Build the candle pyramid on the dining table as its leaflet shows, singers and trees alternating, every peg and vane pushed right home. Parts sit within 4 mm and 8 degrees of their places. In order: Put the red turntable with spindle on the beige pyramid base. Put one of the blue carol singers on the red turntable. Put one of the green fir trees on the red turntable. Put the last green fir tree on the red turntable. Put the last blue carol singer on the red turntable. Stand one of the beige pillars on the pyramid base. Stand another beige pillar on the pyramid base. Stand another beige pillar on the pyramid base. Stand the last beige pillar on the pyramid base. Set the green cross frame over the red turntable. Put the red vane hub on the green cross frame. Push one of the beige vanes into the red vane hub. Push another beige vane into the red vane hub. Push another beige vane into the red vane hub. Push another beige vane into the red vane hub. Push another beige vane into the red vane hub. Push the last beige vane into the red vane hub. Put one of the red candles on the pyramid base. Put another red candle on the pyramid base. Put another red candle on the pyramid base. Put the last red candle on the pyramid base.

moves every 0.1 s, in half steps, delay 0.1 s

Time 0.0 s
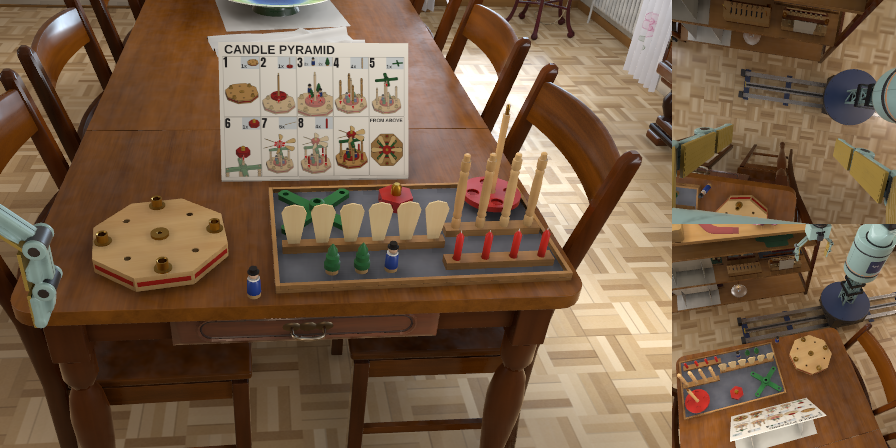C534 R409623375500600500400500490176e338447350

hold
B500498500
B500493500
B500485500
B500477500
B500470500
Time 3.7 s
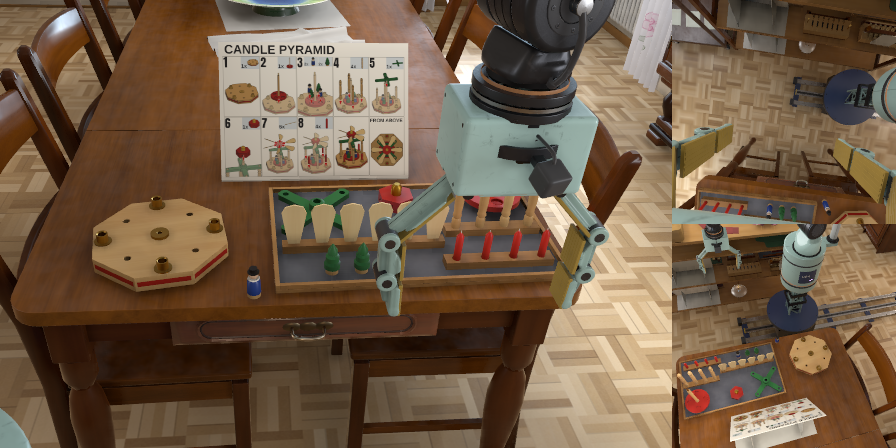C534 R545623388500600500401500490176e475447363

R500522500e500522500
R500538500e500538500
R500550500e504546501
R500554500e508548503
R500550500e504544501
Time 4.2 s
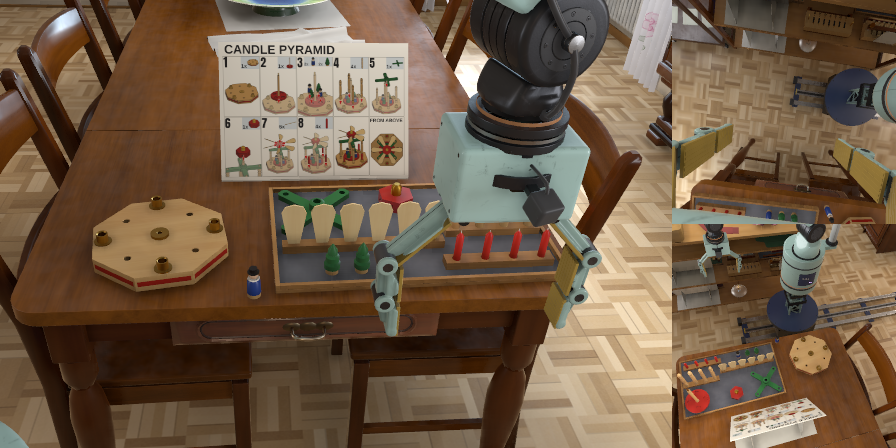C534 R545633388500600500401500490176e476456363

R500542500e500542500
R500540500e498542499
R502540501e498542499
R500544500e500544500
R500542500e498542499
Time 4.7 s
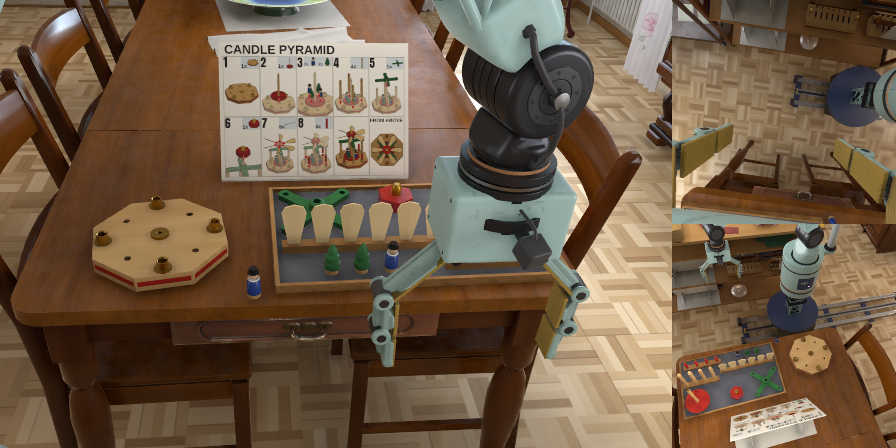C534 R545644388500600500401500490176e476467363

R500542500e498542499
R500540500e498542499
R500534500e494540498
R500522500e490530497
hold
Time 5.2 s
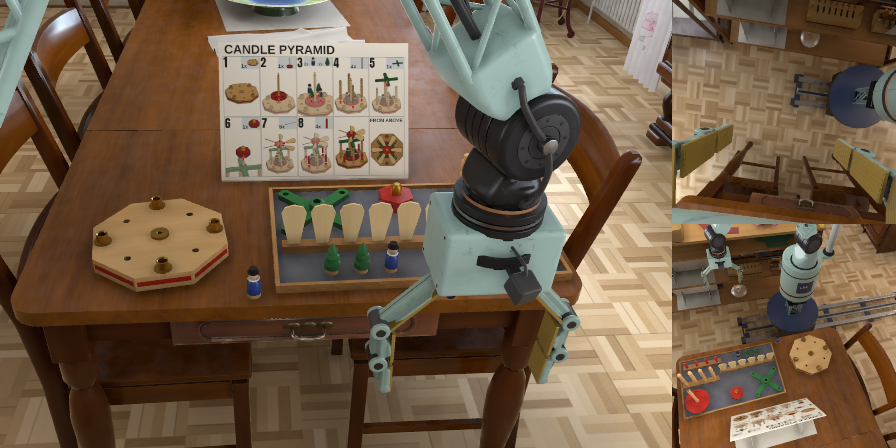C534 R545653388500600500401500490176e476476363

hold
hold
hold
hold
R503496515500500500460
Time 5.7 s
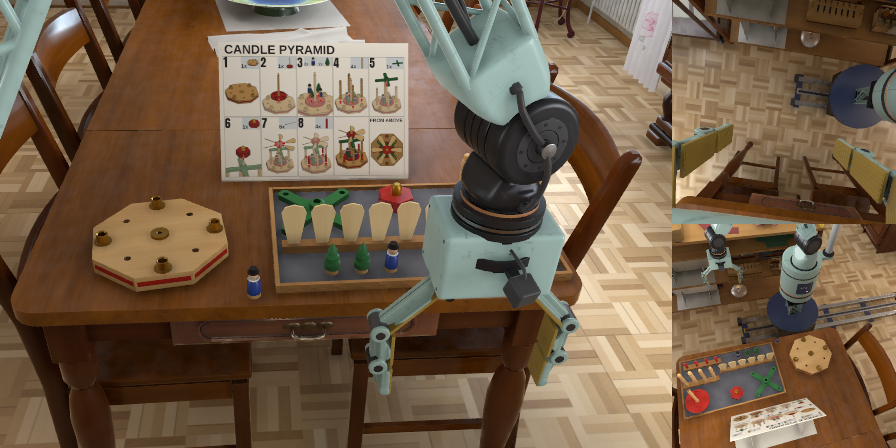C534 R545654388500600500401500490176e475478362

R508490535500500500460
R517482569500504500460
R524476595503508500460
R529472618504512498460
R533472626507516498460
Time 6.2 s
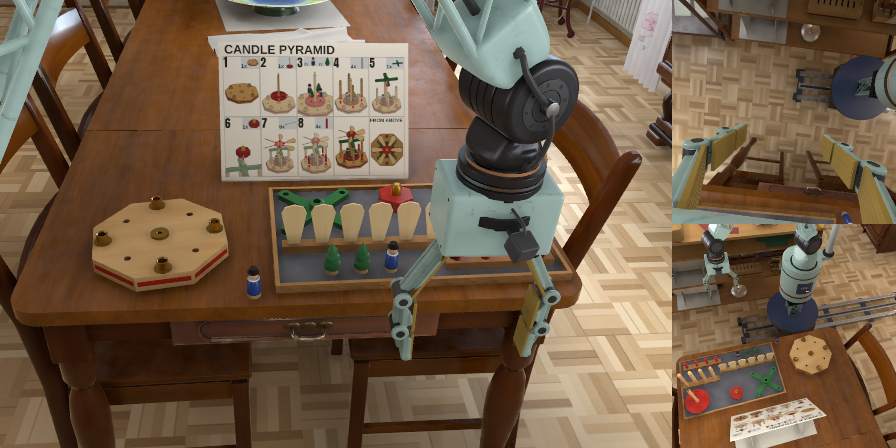C534 R548649404500600500400500494130e475479368

R535474633510522497460
R535474633511528496460
R535470630512528494460
R535470630513528493464
R536470631515528494500
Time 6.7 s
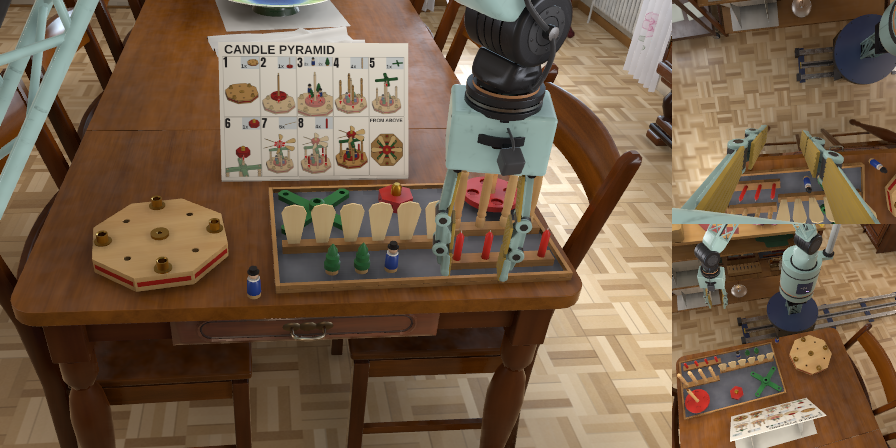C534 R557642438504600504401503516058e476483382

R535472633515530494500
R536470631515530494500
R535470630514528496500
R536470631512528494500
R538472632513530493500
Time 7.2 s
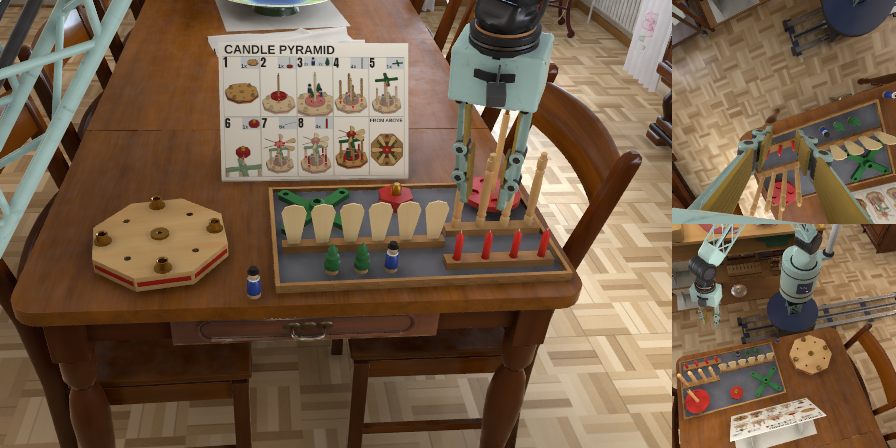C534 R565633471509599511409504541044e478490396

R536472631513530493500
R538472629513528493500
R537476634513528493500
R537476634515530491500
R538482632515530491500
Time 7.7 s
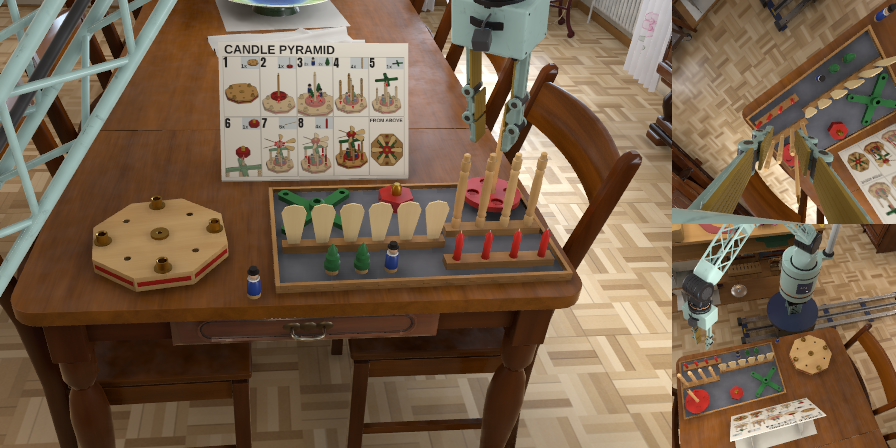C534 R573626505516598514423503564044e482501413

R538486632513526493500
R541494635511522493500
R541504632511518493500
R537520614509512495500
R534532589508508493500
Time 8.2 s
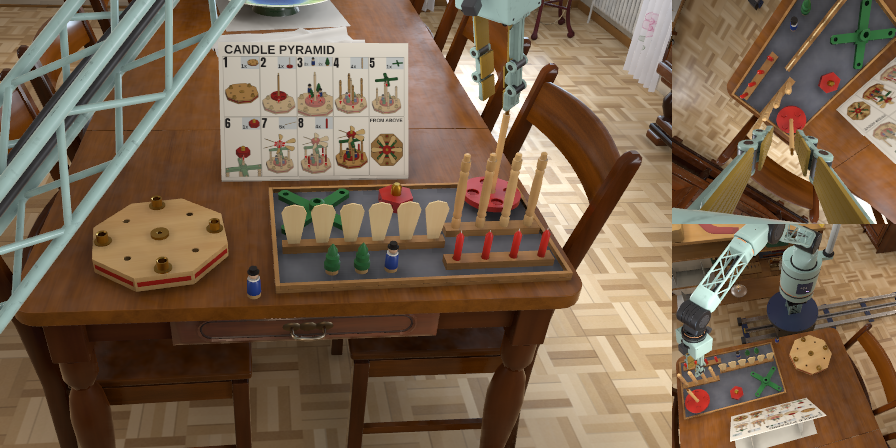C534 R582624539522596516438501579044e488521434

R528536555
R516532528
R508516509
hold
hold
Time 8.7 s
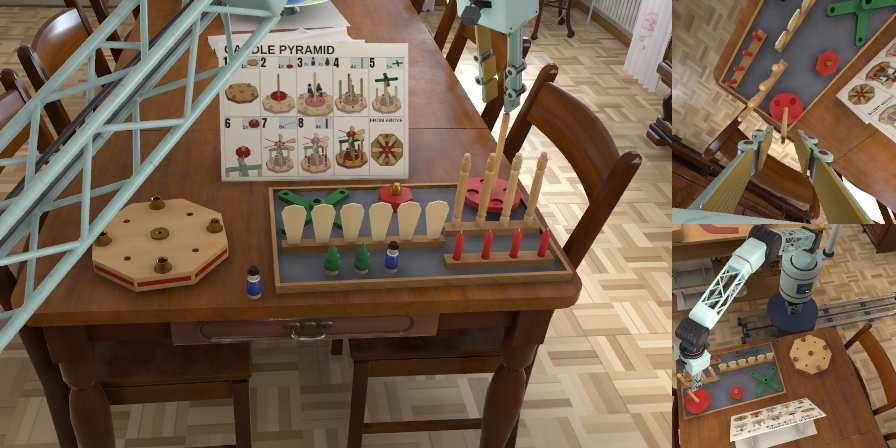C534 R586631549524595517440501580043e492536444

R501498498
R503502500
R509508505
R514516508503500500500
R516534512
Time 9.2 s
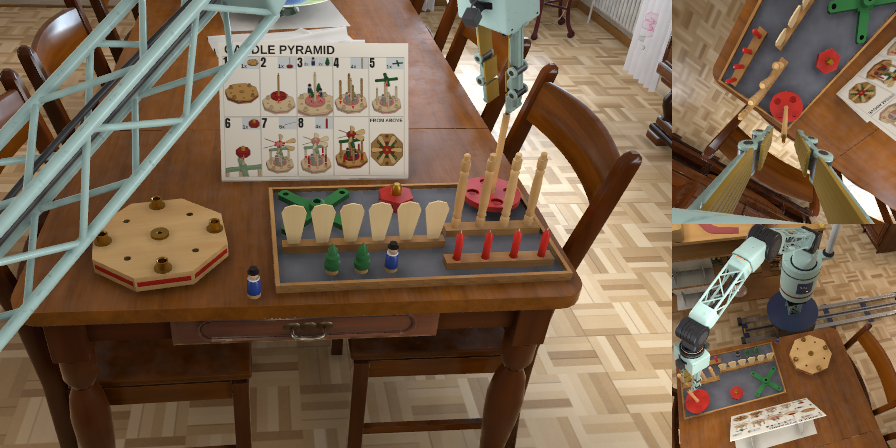C534 R587631550525595518440500580044e492535443

R514544511
R517562514
R518570512
R517560511
R511546509
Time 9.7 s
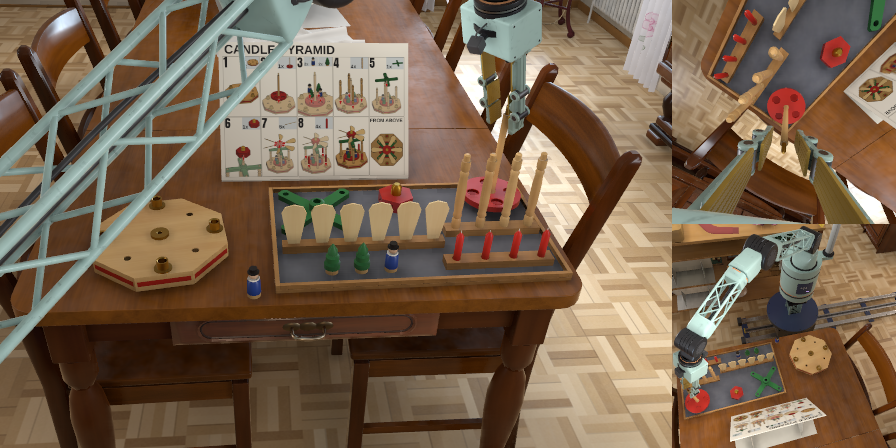C534 R592645553524595519440500580044e496545447

R508526506
R505518504
R504508501
hold
R500500500
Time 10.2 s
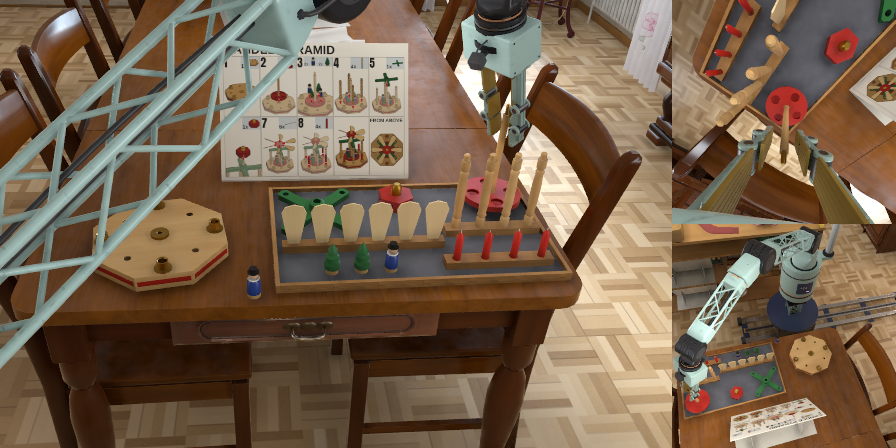C534 R593651554525595519440500580044e498549449

R499500502500500500460
R500500500500500500460
R500500500500500500460
R500500500500500500461
hold
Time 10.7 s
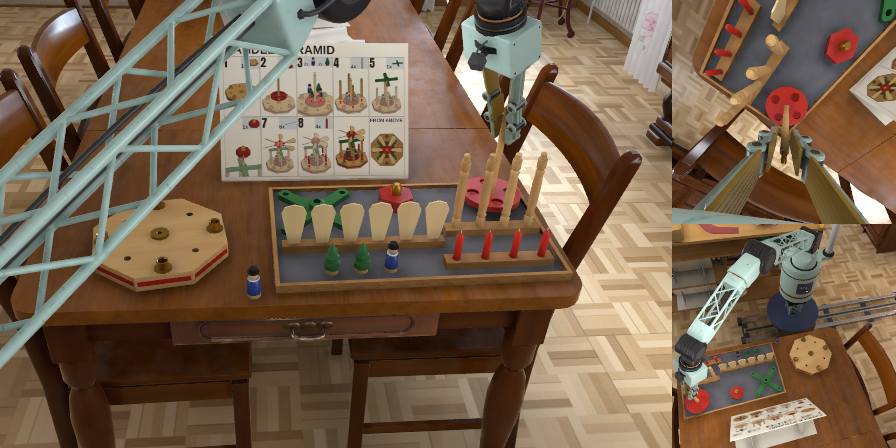C534 R593651554525595519440499580018e498549449

R500500500
hold
hold
R500486500
R500468500
R496448499
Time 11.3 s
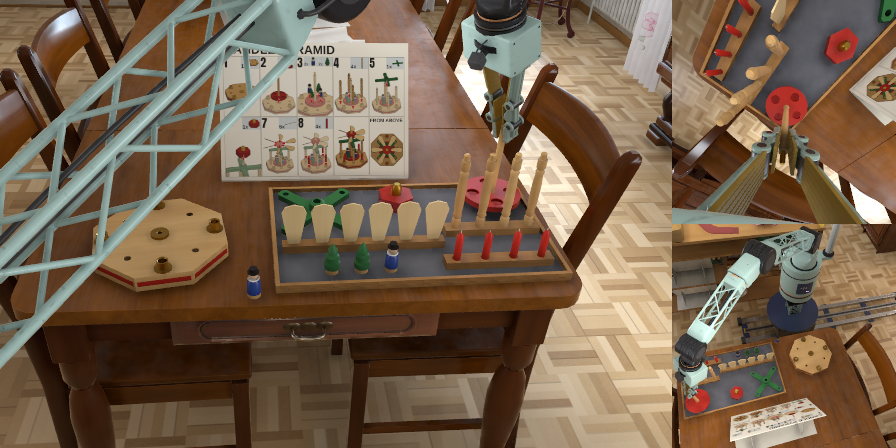C534 R593649554525595519440500580013e498548448

R484440498
R453438495
R418440491
R387448485
R374462479497498500500
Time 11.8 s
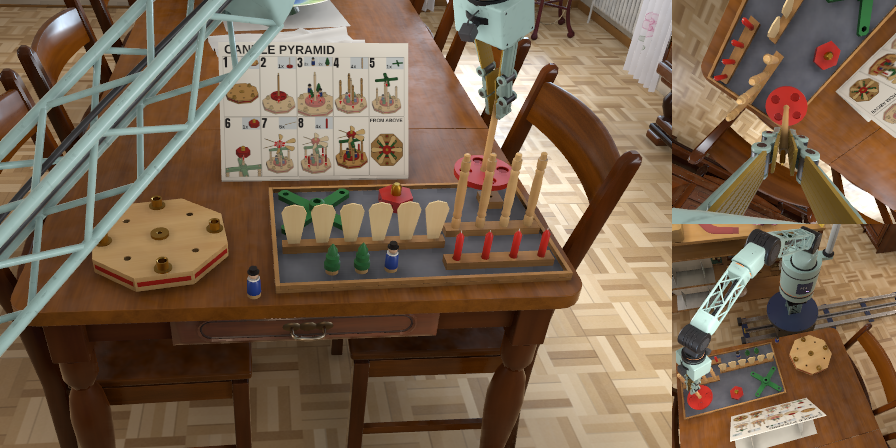C534 R581635553526594521440499580013e486529443

R368474477498496503500
R369480475496496505500
R370486474495496506500
R369488472495494506500
R368488470495494506500
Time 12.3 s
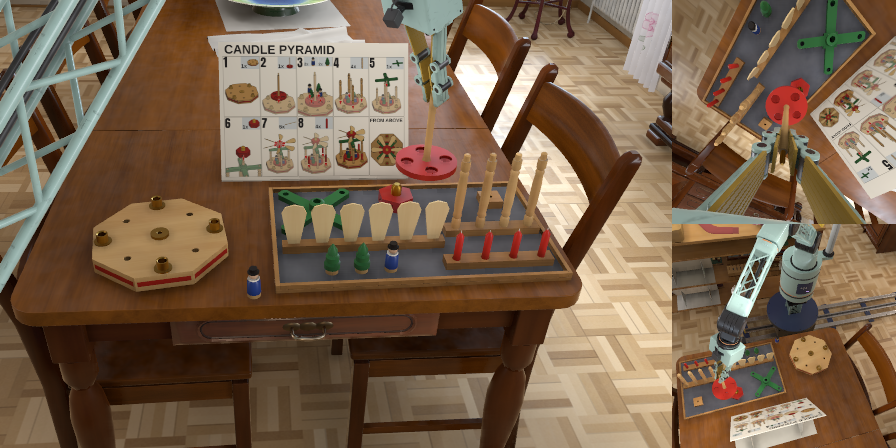C534 R548629546527594522438500578013e464505433

R368490470495496506500
R370494468495496506500
R371494466496496505500
R369496465496494505500
R369496465
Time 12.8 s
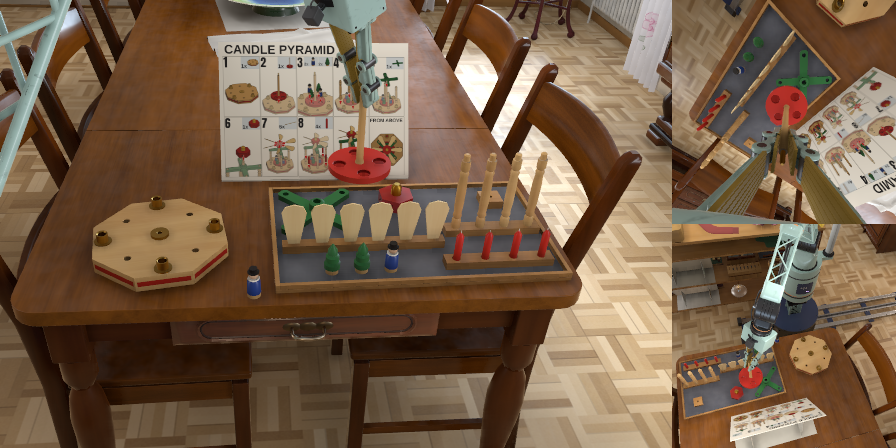C534 R517627538525594523435499576013e449493425

R372498465493496505500
R372498465496494505500
R372502462496494505500
R371502459496496505500
R373504461496496505500
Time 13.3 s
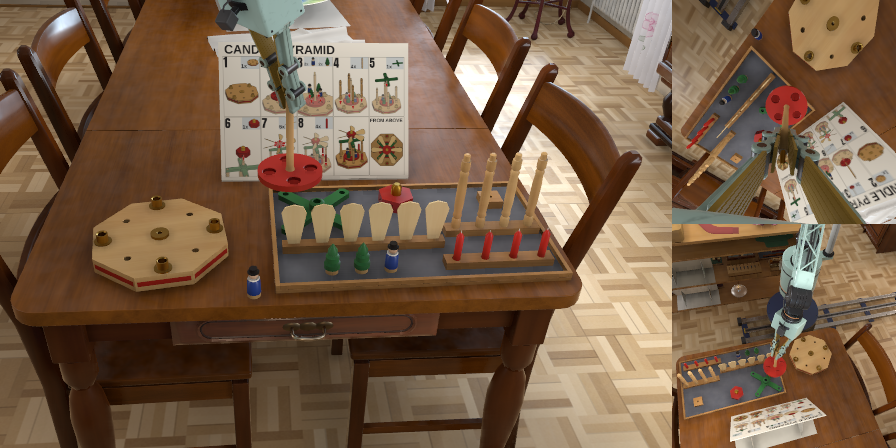C534 R480627526524594524431500572013e428480412

R373506461496494505500
R373510461
R373514458496496505500
R376522457
R383530458
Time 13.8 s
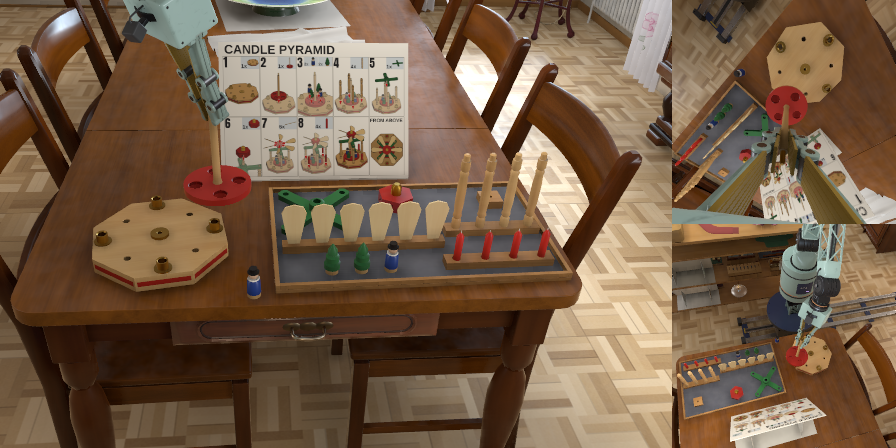C534 R447629515523594525428500570013e413474403

R402542463
R427548473
R458544485
R484534495
R497518500
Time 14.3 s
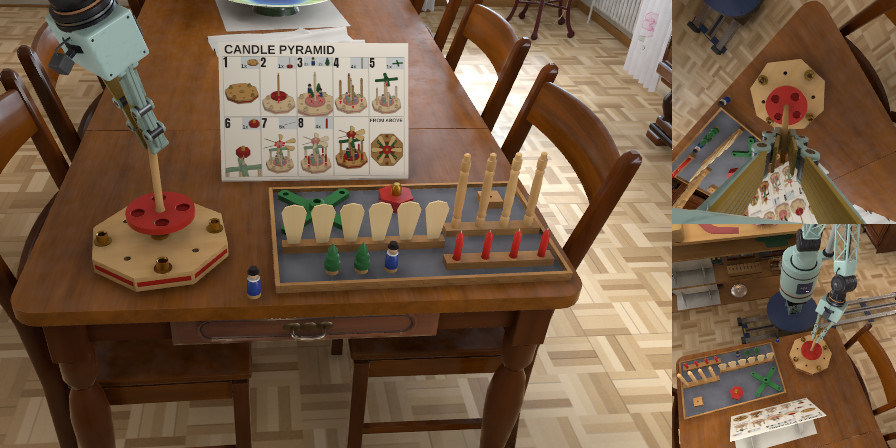C534 R428639507522594524428500570013e407475405

R499508502
hold
hold
R499504502
R499508502500498497500
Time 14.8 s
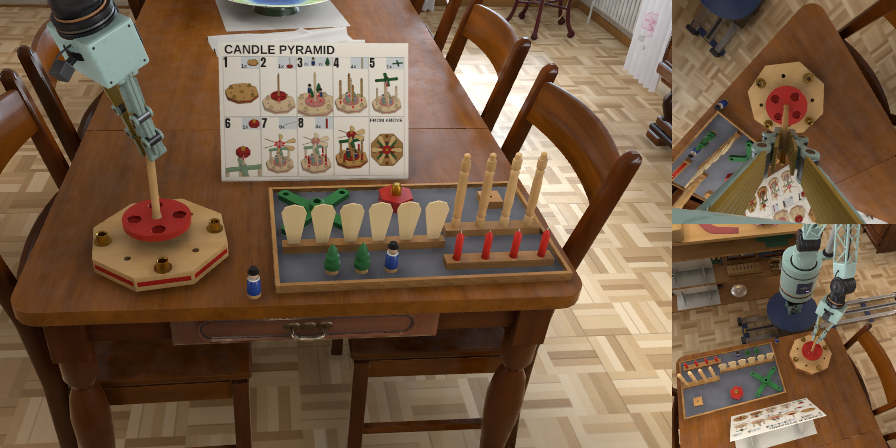C534 R428641507521595523428499570013e407475406

R500514503
R499518502
R500522500
R500522500
R500516500
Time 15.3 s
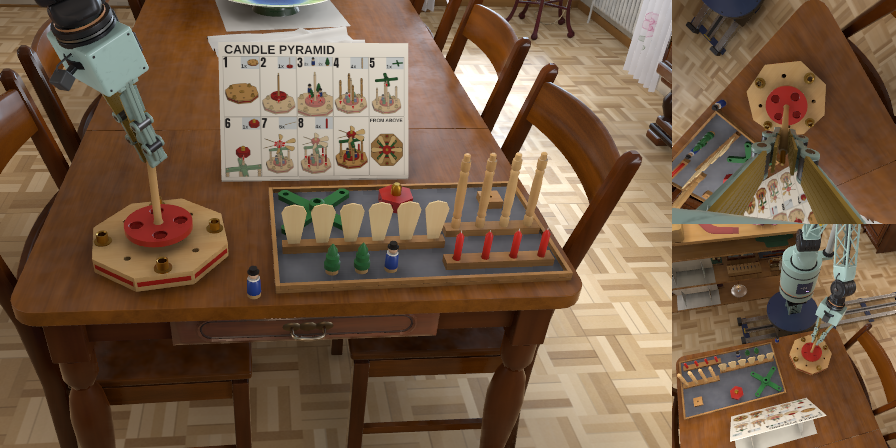C534 R428645507522595523428500569013e407477409

R500510500
R500504500
hold
hold
R500502500500500500516
R500500500
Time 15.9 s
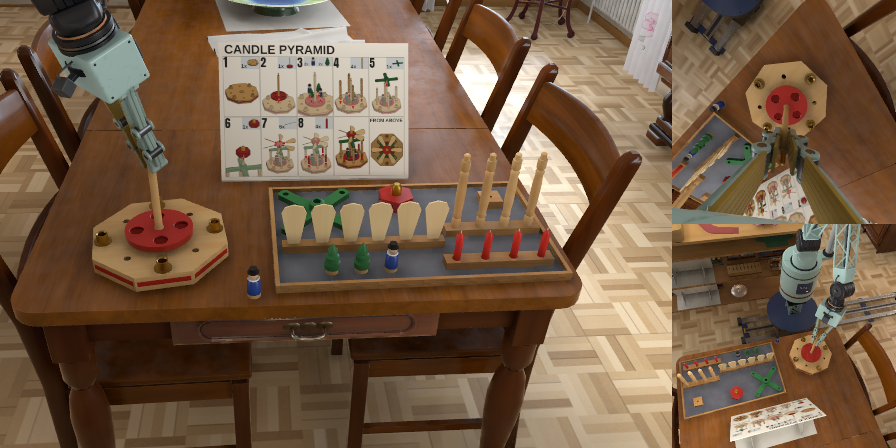C534 R428647507522595523428500569013e407478411

hold
hold
hold
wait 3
R497484498
R492466494
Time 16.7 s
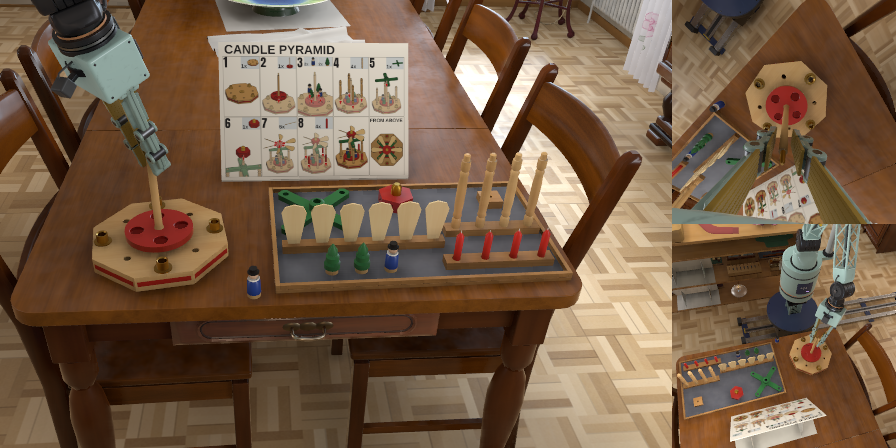C534 R428647507522595523428500569030e407478411

R486442486
R482430484
R484428482
R488438483
R500452474497504500500
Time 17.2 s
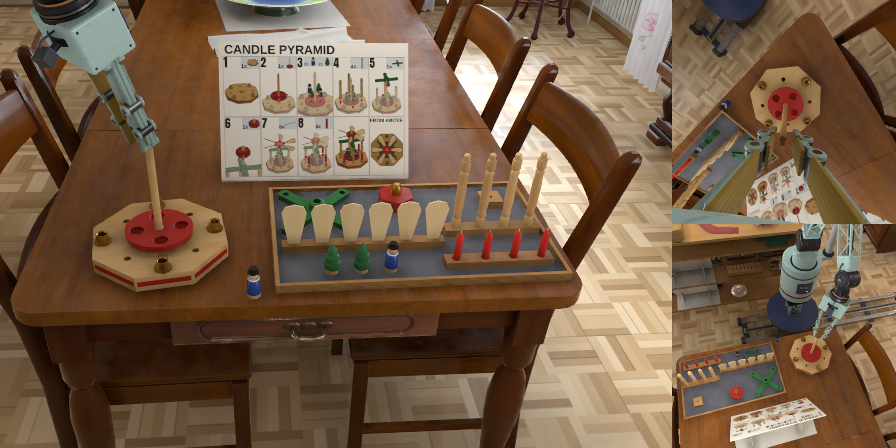C534 R424631503522594524427500569030e405471395

R517460462499510502516
R544480448499524502500
R568504437498540503500
R584534439498554503500
R590558444498562503500
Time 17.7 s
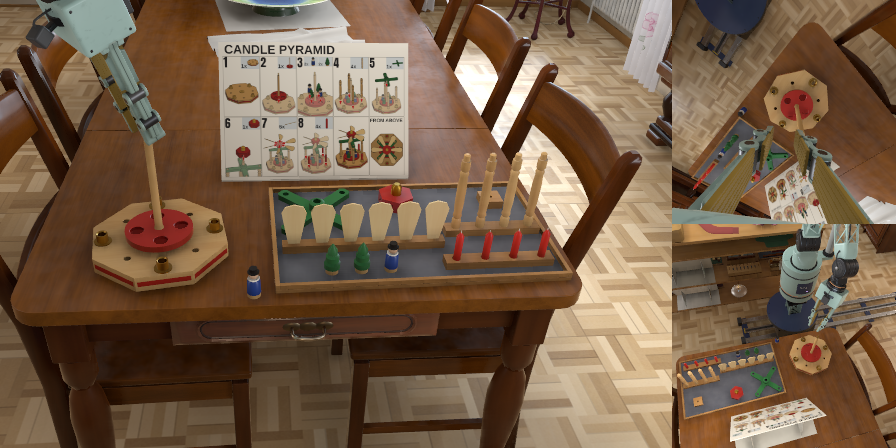C534 R432625493524595520439499579046e407468387

R590578454496566502500
R587586462497566500500
R580592469497566500500
R576596471497566500500
R573602476497566500500
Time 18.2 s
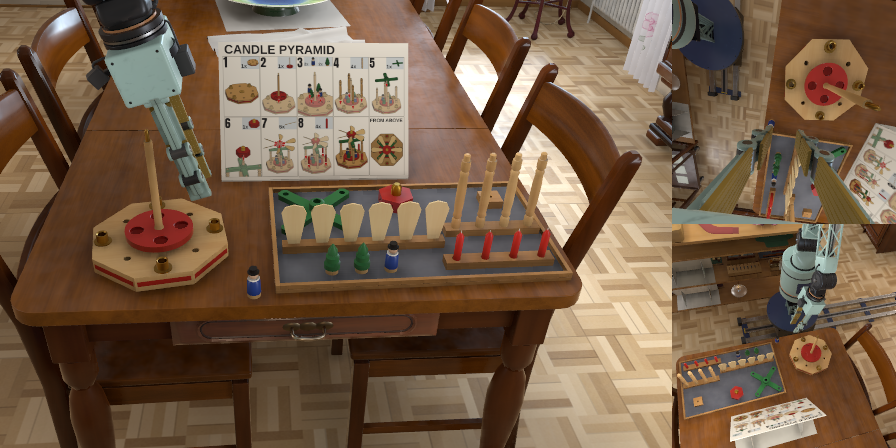C534 R456647481526596502498499600046e420476407

R566604481497562500500
R557596486498548499500
R543584488501530498500
R526560493501514498500
R515540497
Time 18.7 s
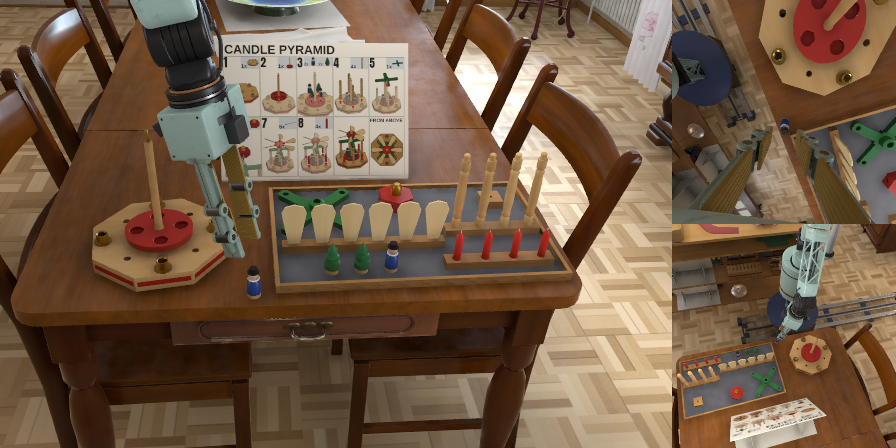C534 R470670477523597490539501592046e433490426

R506518499
R501506498502500497500
hold
hold
R500510500
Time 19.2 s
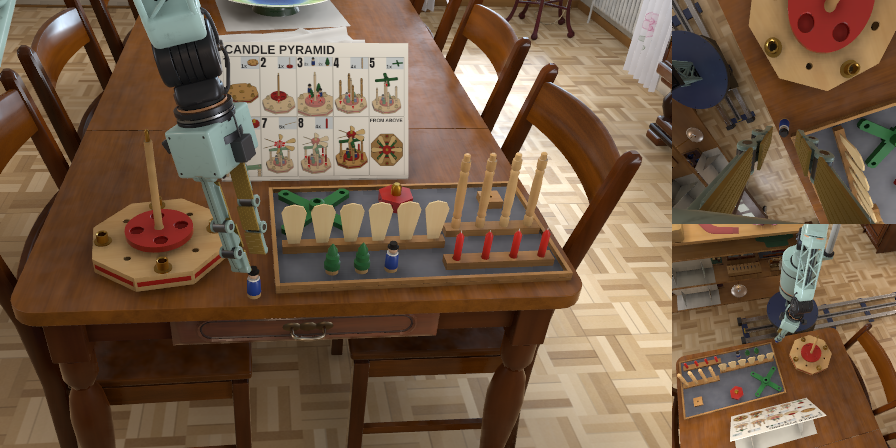C534 R472674477524597490540500592046e434491428

R501520498
R505534497
R509540495
R511542496
R510536497
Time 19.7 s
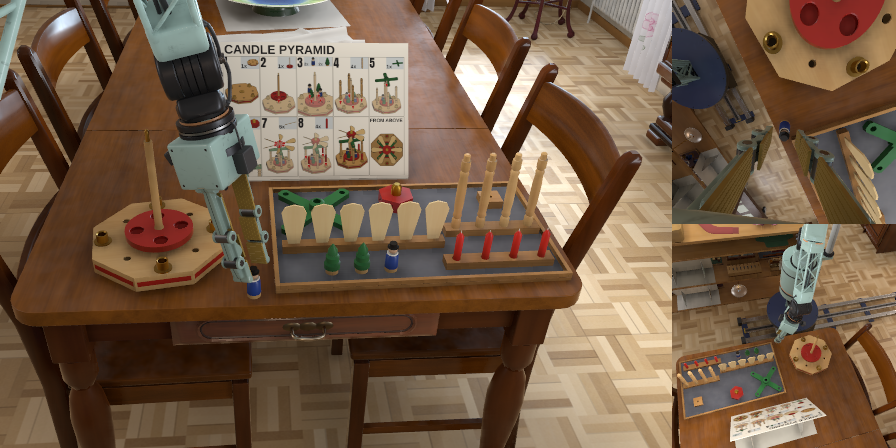C534 R473681476524597490540500592046e437495433

R507524498
R504518498
hold
hold
hold
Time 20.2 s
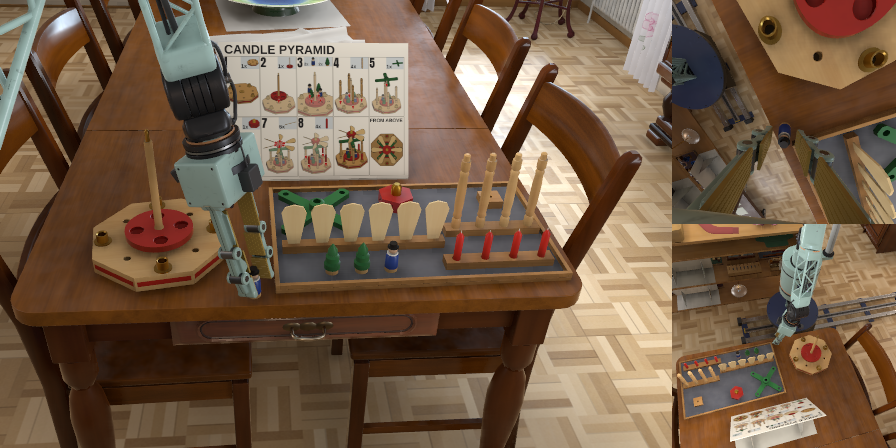C534 R474686476524597490540500592046e438498436

R500500500500500500466
hold
hold
hold
hold
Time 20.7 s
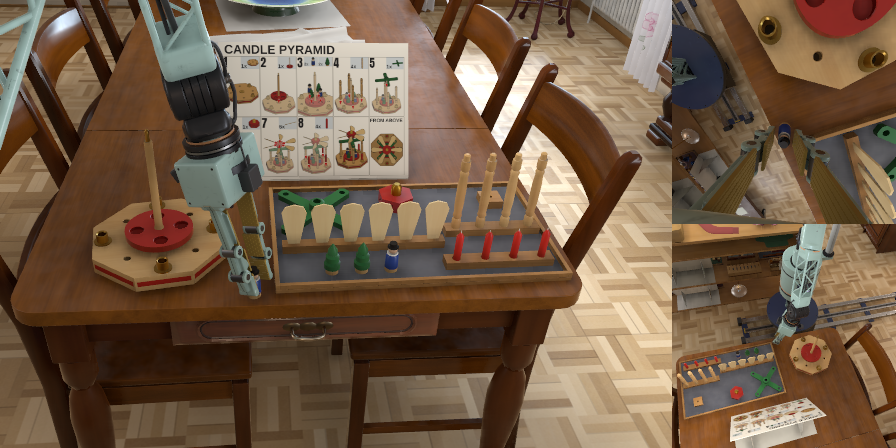C534 R474686476524597490540500592030e438498436

hold
hold
hold
R500486500
R494468501500498500500
R473448502500494500500
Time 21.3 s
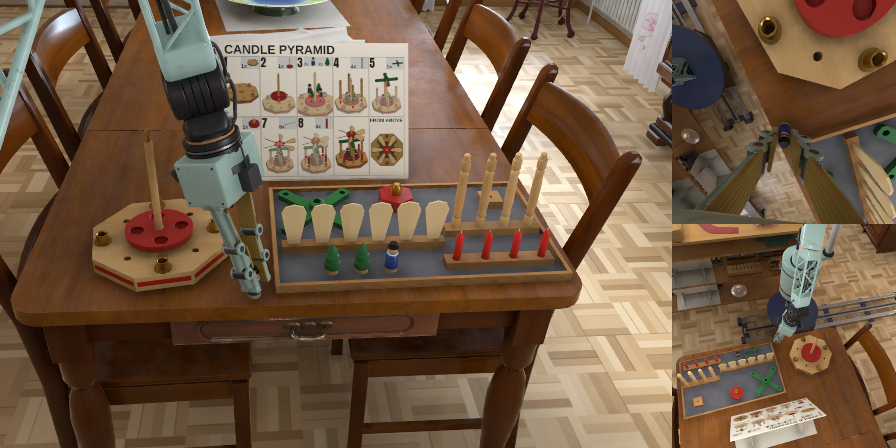C534 R474685476524597490540500592022e437496434

R449438506498488499500
R421438509498478499500
R403446513497470500500
R392458517498464503500
R390466520498462503500
